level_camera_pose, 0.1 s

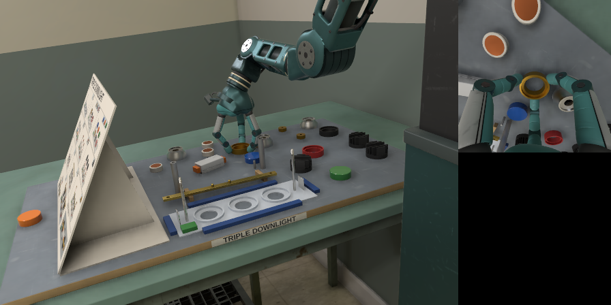R -12 366 993, 0 100 0, 93 0 36, 47, tips 0 -32 152, 27 16 153, -27 16 153. Base. Camera 1219, -4 36 93, 99 11 0
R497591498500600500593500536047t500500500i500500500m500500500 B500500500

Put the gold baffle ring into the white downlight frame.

R497590498500600500593500536032t500510497i486492495m514492495
